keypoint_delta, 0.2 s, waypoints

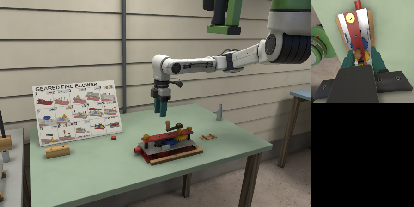R 38 408 1033, 0 100 0, -44 0 90, 42. Base. Camera 609, 1 33 94, 100 -4 0

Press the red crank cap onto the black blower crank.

R500500500500501500500501500 B500500500
